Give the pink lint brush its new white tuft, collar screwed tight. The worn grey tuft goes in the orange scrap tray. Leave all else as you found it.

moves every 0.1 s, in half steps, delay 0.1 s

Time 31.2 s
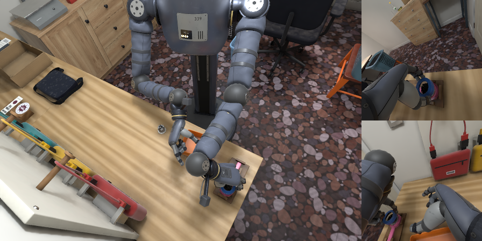C558 R491686324558558442430500429057t515498624i515596626m506544574r490540566l478539560e429688424 L522698300500600500400500502047t516485624i524422626m506422625r490457556l478458551e533659372

R560532436502464502500 L549476485t500479496e508506501
R565534434502462502500 L578494475i498510498e537504492
R556530442502466500500 L596506468e555500486
R545522457500474500500 L598510467t501478496i499511499e557496486
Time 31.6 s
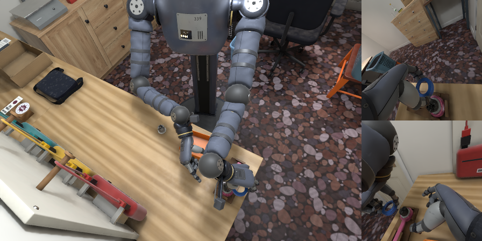C558 R504693312570559460450500413057t515498624i515596626m506544574r490540566l478539560e431680413 L537696295500600500400500502048t515485624i524422625m506422625r490457556l478458551e539659371

R526512474500484500500 L594508468t501476495i499512498m500512497e553492486
L590506470t501475495e547488487
R500500500 L580506475t501476495e539486489
L561504480
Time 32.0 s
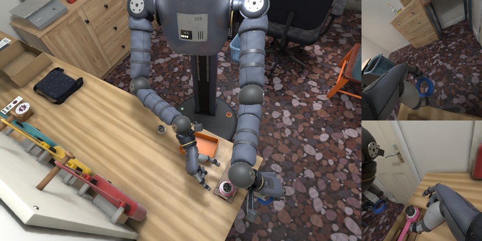C558 R508695308573559465457500410057t515498624i515596626m506544574r490540566l478539560e433677410 L556698289500600501400500502047t515485624i524423625m506422625r490457556l478458551e549657368

L537502486
R500500500 L514500495
hold
hold
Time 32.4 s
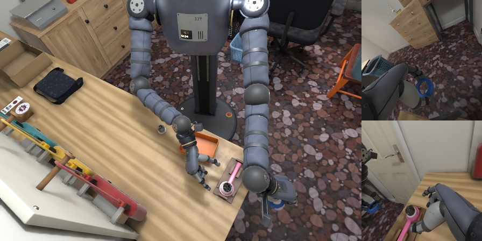C558 R508695308572559465457500410057t515498624i515596626m506544574r490540566l478539560e433677410 L561698287500600500400500502047t515485624i524423625m506422625r490457556l478458551e551655367

R502502498t500502500
R517514487t500510500i500492499
R536526476t500513500i500490499e535484480
R546534471t500512500i500490500e540472469
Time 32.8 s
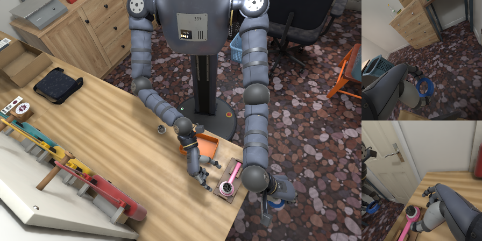C558 R511698306573559465457500410045t515506624i515588625m506544574r490540566l478539560e437676408 L561698287500600500400500502047t515485624i524423625m506422625r490457556l478458551e551655367

R546536471t500512500i500487500e540466467
R538532476t500511500i500487500e536470472
R525522486t500510500i500488500e527476480
R512512495t500508500i500490500
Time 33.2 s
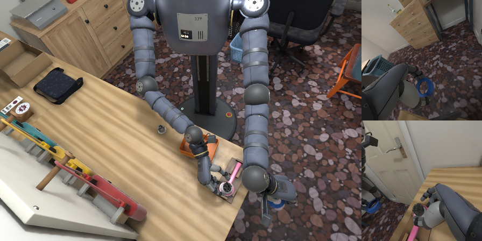C558 R520705301573559465457500410024t515520624i515574625m506544574r490540566l478539560e444669402 L561698287500600500400500502047t515485624i524423625m506422625r490457556l478458551e551655367

Rt500507500i500495500
R500500500t500502500i500496500
Rt500499500
Rt500505498i500492498m500500499r500500499l500500499
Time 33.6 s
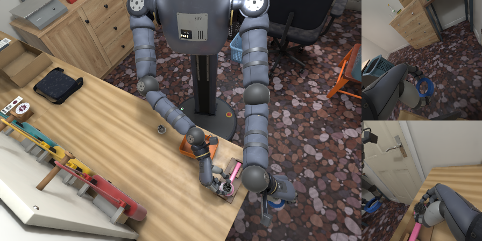C558 R520705300573559465457500410018t515523625i515569626m506544574r490540566l478539560e445669401 L561698287500600500400500502047t515485624i524423625m506422625r490457556l478458551e551655367

Rt501513497i501487497m500500497r500500497l501500497 L500500500
Rt501517496i502484496
Ri502485496m500500497r500500497l501501497
R500496502t501517496i502484495m500500497r500500497l501501498
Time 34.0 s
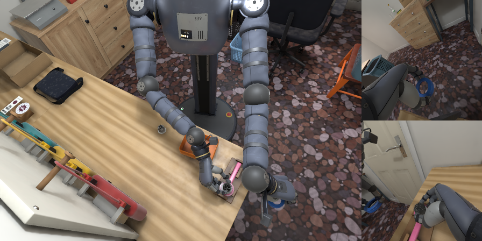C558 R520705300572559465456500410015t515525624i515566625m506544571r490540563l479539556e445669401 L561698287500600500400500502047t515485624i524423625m506422625r490457556l478458551e551655367

R500480500m500500497l500500498e489488491
R498462504500500502500m500500497r500500497l500500498e473474482
R488444523503500508500m500500497l500500498e445460476
R477440549507502515500e429462483
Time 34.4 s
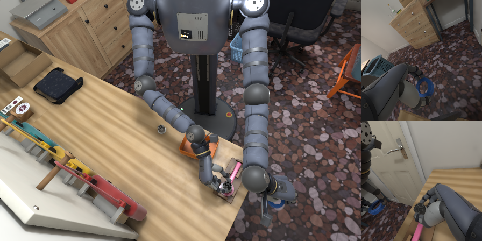C558 R519698302571561465456500410015t515525624i515566625m507544567r490540560l479540554e439664398 L561698287500600500400500502047t515485624i524423625m506422625r490457556l478458551e551655367

R467450576511502521500m500500497r500501497l500501498e426472495
R460466594514500527500e430480503
R457480601516500529500e437484506
R457492601516500529500m500501498r500501499l500501499e447486508
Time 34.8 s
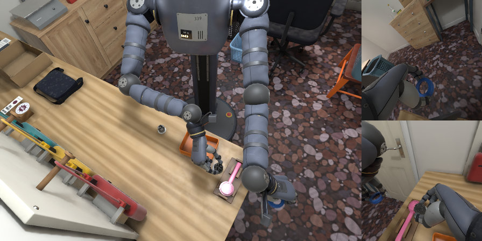C558 R511690321558576470455500411015t515525624i515566625m507544565r490541557l478541552e424659398 L561698287500600500400500502047t515485624i524423625m506422625r490457556l478458551e551655367

R457508601516500531500e457490509
R457516597516500529500e467494510
R464518582512500525500r499501499e477500509
R474514560511500519500e489510511 Lt501477495m500511497
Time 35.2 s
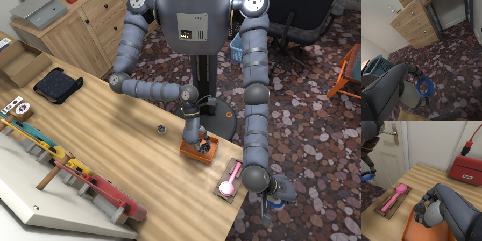C558 R501693341542588478454499411016t515525624i515566625m507545563r490542556l478542551e417658401 L561698287500600500400500502047t515485624i524423625m506422625r490457556l478458551e551655367

R486510533e497514510
hold
hold
hold
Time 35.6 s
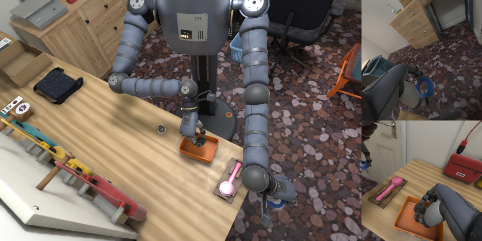C558 R499694345538591481454500411016t515525624i515566625m507545563r490542556l478542551e416660402 L561698287500600500400500502047t515485624i524423625m506422625r490457556l478458551e551655367

R500518500
R496538500
R494552498
R494552498
